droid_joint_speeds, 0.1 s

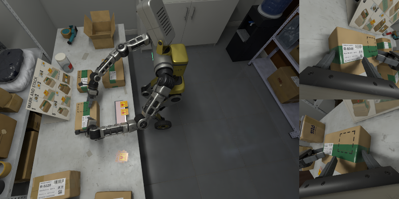R joints 80 -15 -98 33 108 -32 21, 603 212 97, 36 67 -65, 39 -74 -54, 76. L joints 43 42 -12 60 79 -79 -18, 593 377 98, 48 -54 -69, -25 -84 48, 83. Torso joints 340. Base. Camera 222 758 1138, -7 -47 -88, -100 8 3

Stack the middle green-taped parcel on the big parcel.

[-0.04, -0.16, 0.07, -0.25, 0.03, -0.05, -0.14, 0.31, -0.05, -0.01, 0.00, 0.13, -0.02, 0.02, 0.10, 0.25, 0.000, 0.000, 0.000, 0.00]
